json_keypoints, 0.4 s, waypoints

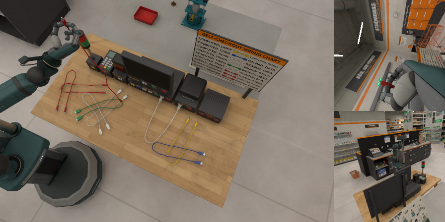R 335 597 1537, -21 79 57, 96 29 -5, 1, tips 19 33 107, 19 54 108, 6 46 62. Base. Camera 864 254 2088, -14 32 -94, 91 41 0
{"arm": {"points": [360.6, 501.8, 1467.7, 325.2, 593.7, 1537.1, 345.7, 599.8, 1536.1], "thumb": [19.1, 33.4, 107.2], "index": [18.8, 54.1, 107.9], "middle": [6.2, 45.5, 62.1]}, "base": [0.0, 0.0, 0.000]}

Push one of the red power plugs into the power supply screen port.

{"arm": {"points": [318.2, 520.0, 1461.1, 276.7, 609.5, 1530.2, 295.2, 616.8, 1529.0], "thumb": [21.2, 51.4, 97.1], "index": [22.8, 38.0, 96.9], "middle": [6.2, 44.6, 62.0]}, "base": [0.0, 0.0, 0.001]}
